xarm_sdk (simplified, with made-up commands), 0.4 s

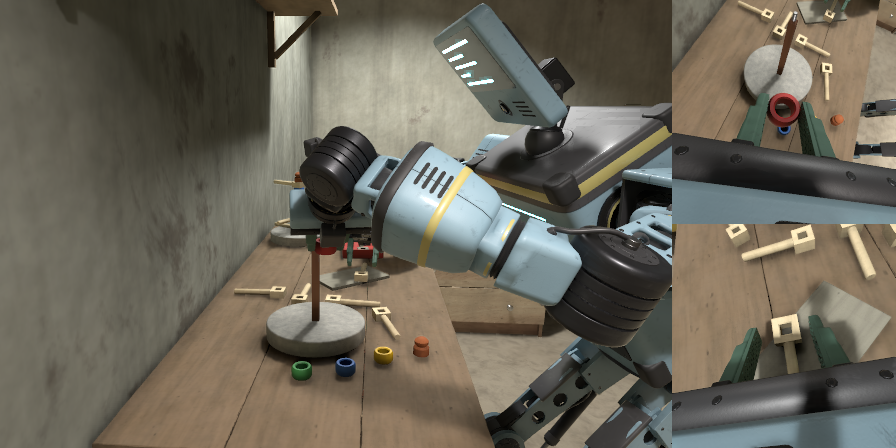R 416 -333 834, 24 73 -64, 95 -31 0, 53. L 587 147 1021, -5 -76 -65, -100 6 0, 33. Base. Camera 705 884 1225, -17 -96 -23, -98 18 0
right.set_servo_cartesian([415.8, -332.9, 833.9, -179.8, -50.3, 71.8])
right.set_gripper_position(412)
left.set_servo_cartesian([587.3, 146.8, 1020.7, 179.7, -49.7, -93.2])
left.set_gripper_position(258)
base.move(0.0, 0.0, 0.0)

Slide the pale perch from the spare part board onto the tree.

right.set_servo_cartesian([421.3, -319.0, 809.5, -180.5, -51.2, 72.1])
right.set_gripper_position(342)
left.set_servo_cartesian([587.6, 146.8, 1020.6, 179.6, -49.7, -93.2])
left.set_gripper_position(199)
base.move(0.1, 0.0, 0.0)
